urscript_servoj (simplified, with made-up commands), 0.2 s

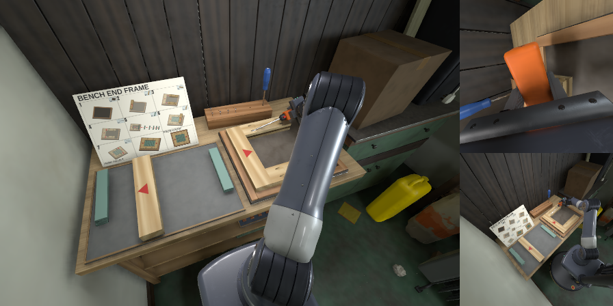R joints 42 54 67 54 24 -2, 625 -415 101, 71 -20 -67, -70 -18 -69, 42. Torso joints 507. Base. Head -20 49. Camera 14 123 680, 62 -23 -75, -35 -94 0
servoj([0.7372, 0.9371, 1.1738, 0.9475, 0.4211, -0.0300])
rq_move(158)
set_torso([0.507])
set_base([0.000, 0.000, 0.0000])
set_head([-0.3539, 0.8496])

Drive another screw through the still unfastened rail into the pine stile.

servoj([0.7249, 0.9334, 1.1892, 0.9427, 0.4119, -0.0222])
rq_move(181)
set_base([0.000, 0.000, -0.0001])
set_head([-0.3521, 0.8475])
